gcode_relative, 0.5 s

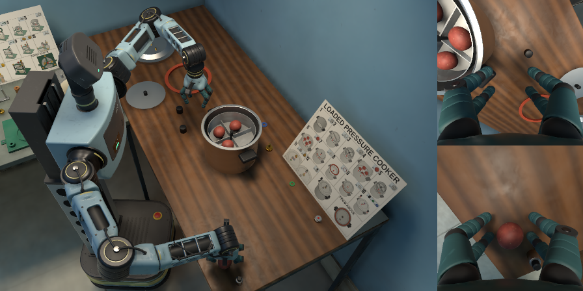R 503 -325 35, 0 20 -98, 100 -1 0, 56, tips 19 -36 131, 19 36 131, -19 36 131, -19 -36 131. L 372 236 205, 0 0 -100, -96 27 0, 53, tips 19 34 131, 19 -34 131, -19 -34 131, -19 35 131. Base. Camera 505 -843 1282, -3 62 -78, 100 4 0

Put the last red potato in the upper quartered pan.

T1 G91 G1 X0.0 Y0.0 Z0.0 A0.0 B0.0 C0.0 S39.4
T1 M100 (thumb) 0.0 11.1 2.0
T1 M100 (index) 0.0 -6.4 2.0
T1 M100 (middle) 0.0 -9.6 0.0
T1 M100 (ring) 0.0 11.3 0.0
T2 G91 G1 X0.0 Y0.0 Z0.0 A0.0 B0.0 C0.0 S52.5
